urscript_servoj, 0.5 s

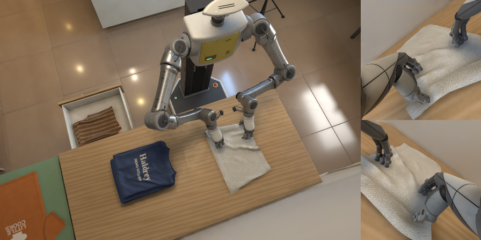R joints 67 49 -114 122 6 -63 121, 522 -110 820, 0 9 -100, 100 9 1, 61, tips 12 10 134, 25 87 136, 7 87 135, -12 87 132. L joints 32 35 -68 119 8 -80 79, 521 60 820, -3 -9 -100, -100 9 2, 75, tips 11 -5 134, 25 -96 135, 7 -96 135, -11 -91 131. Torso joints 772. Base. Camera 859 -488 2459, -31 11 -94, 33 94 0
servoj([1.1747, 0.8581, -1.9835, 2.1240, 0.1098, -1.1057, 2.1096]) # right
rq_move(106) # right
set_thumb([0.012, 0.010, 0.134]) # right
set_index([0.025, 0.087, 0.136]) # right
set_middle([0.007, 0.087, 0.135]) # right
set_ring([-0.012, 0.087, 0.132]) # right
servoj([0.5500, 0.6057, -1.1822, 2.0692, 0.1367, -1.4027, 1.3701]) # left
rq_move(70) # left
set_thumb([0.011, -0.005, 0.134]) # left
set_index([0.025, -0.096, 0.135]) # left
set_middle([0.007, -0.096, 0.135]) # left
set_ring([-0.011, -0.091, 0.131]) # left
set_torso([0.772])
set_base([0.000, 0.000, 0.0000])

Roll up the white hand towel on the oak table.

servoj([1.1643, 0.8579, -1.9862, 2.1292, 0.0955, -1.1150, 2.1131]) # right
rq_move(55) # right
set_thumb([0.010, 0.002, 0.133]) # right
set_index([0.025, 0.092, 0.136]) # right
set_middle([0.007, 0.098, 0.135]) # right
set_ring([-0.012, 0.093, 0.132]) # right
servoj([0.5489, 0.6055, -1.1825, 2.0654, 0.1421, -1.4013, 1.3697]) # left
rq_move(71) # left
set_index([0.025, -0.096, 0.136]) # left
set_middle([0.007, -0.095, 0.136]) # left
set_base([0.000, 0.000, 0.0001])
